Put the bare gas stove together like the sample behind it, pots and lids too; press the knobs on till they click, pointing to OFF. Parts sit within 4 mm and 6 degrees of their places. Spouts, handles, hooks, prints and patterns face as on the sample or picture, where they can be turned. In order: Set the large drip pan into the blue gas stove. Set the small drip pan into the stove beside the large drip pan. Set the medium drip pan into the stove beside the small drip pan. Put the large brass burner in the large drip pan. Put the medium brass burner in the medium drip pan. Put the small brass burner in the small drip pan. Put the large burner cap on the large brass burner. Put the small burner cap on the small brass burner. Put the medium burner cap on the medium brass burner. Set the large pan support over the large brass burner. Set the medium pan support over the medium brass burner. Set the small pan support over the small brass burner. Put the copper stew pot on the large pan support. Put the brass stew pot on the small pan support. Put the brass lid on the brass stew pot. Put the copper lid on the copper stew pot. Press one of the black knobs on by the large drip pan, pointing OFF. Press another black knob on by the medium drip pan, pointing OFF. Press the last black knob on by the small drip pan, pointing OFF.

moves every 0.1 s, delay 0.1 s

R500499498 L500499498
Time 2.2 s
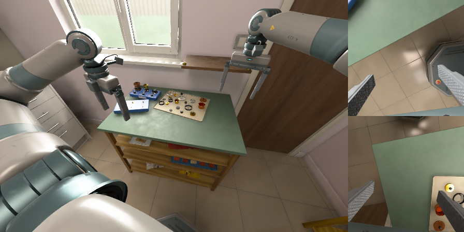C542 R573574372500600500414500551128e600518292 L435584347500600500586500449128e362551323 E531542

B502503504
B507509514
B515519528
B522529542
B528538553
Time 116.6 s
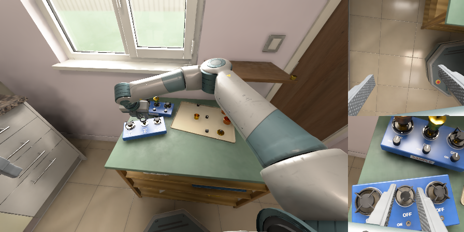C543 R453621375501589545600500497040e536544348 L373584278500600500599500517128e334551212 E490543

hold
R501499499
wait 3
R502498499
hold
R502498499
R501498499
hold
hold
R501502499
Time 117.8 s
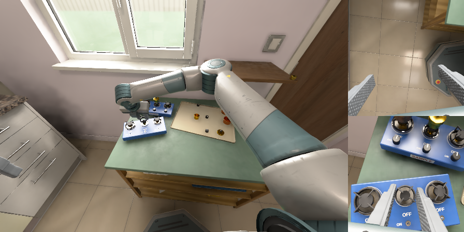C543 R453621375501589545600500497040e536544348 L373584278500600500599500517128e334551212 E490543

R502505500
R502510500
R501513500
R501515499e494507499
R501516499e495508500
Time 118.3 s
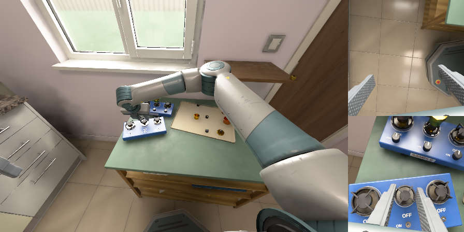C543 R453625375501589545600500497040e536546348 L373584278500600500599500517128e333551212 E490543

R501514499
R501510499
R501507499
hold
R501504499
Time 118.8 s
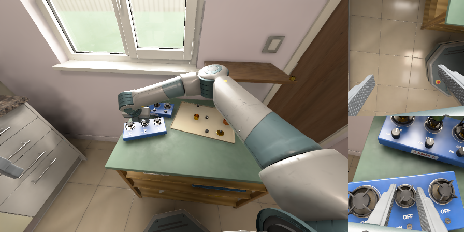C543 R453630375501589545600501497040e535549349 L373585278500600500599500517128e333552212 E490543

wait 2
R501500499
R501498499
R502497498
hold
R502499498
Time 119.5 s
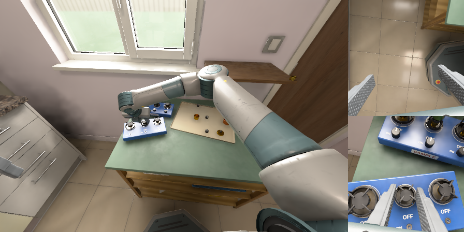C543 R453630375501589545600500497040e535549348 L373585278500600500599500517128e334552212 E490543

R502501499
R501503499
R501504499
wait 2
R501501499
R501498499
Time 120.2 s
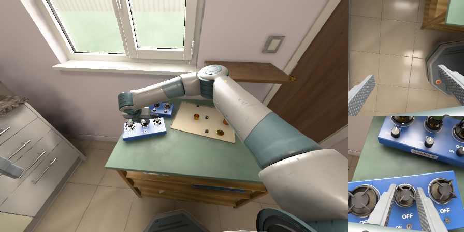C543 R453630375501589546600500497040e535549349 L373585278500600500599500517128e333552212 E490543

R500497499
hold
R500499498
R500501498
R500503498
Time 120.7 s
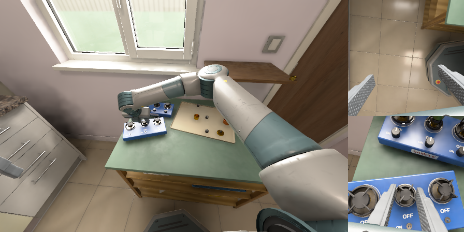C543 R453629374501589545600500497040e535549348 L373585278500600500599500517128e333552212 E490543

R500504499
R500504498
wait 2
R500501498
R501498499
R501497499
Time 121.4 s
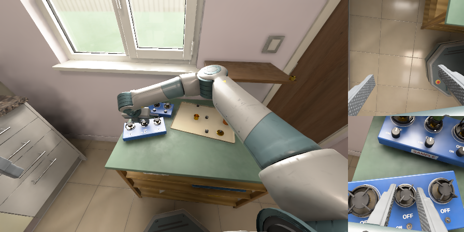C543 R453630375502589546600500497040e535549348 L373585278500600500599500517128e333552212 E490543

R502497500
R502499500
R502501500
R502504500500501500500
R501504500
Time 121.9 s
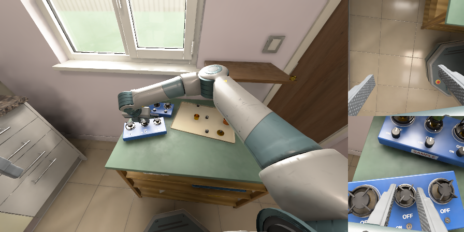C543 R453630375501589545600500497040e536549348 L373585278500600500599500517128e333552212 E490543

R501504499
hold
hold
R501501499
R502498499
R502497500
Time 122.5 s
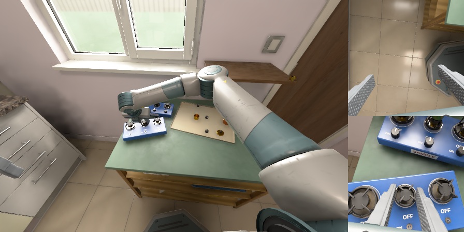C543 R453630375501589545600500496040e535549348 L373585278500600500599500517128e333552212 E490543

R503497500
R503499500
R502501499
R502503499
R501504499
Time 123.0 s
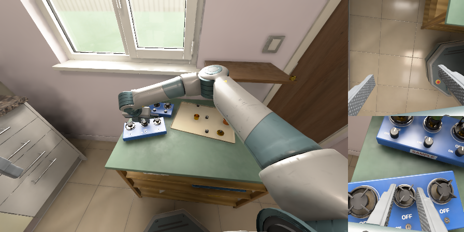C543 R454630375501589545600500496040e536549348 L373585278500600500599500517128e333552212 E490543

hold
hold
hold
hold
R501502500500500500523
